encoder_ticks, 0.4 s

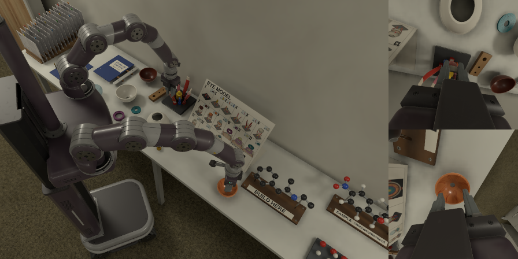R joints 16 78 10 49 0 43 15, 568 -336 84, 0 0 -100, -52 -85 0, 46. L joints 7 45 32 74 0 30 -153, 490 243 144, -2 0 -100, -56 83 1, 21. Torso joints 831. Base. Camera 162 -811 1275, 25 55 -80, 93 -37 4
2233,2931,2160,2606,2052,2540,2216,46,2131,2562,2410,2891,2046,2388,306,21,831,0,0,2048

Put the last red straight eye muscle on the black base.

2234,2927,2162,2611,2052,2536,2215,46,2130,2530,2420,2919,2046,2373,296,13,831,0,0,2048
